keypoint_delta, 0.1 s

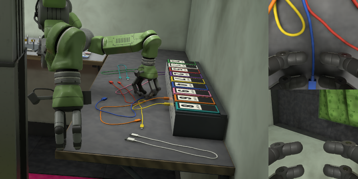R -116 393 715, 12 91 -39, -10 40 91, 26, tips 18 -21 130, 18 21 130, -18 21 130, -18 -21 131. L 90 518 1485, 0 100 0, -78 0 62, 15, tips 18 16 131, 18 -16 130, -18 -16 130, -18 15 130. Base. Camera 523, 3 31 95, 100 -8 0

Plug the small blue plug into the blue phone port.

R500500500500502504501498496t500500500i500500500m500500500r500500500 L500498500504500498496500504t500500499i500500500m500501500r500500500 B500500500
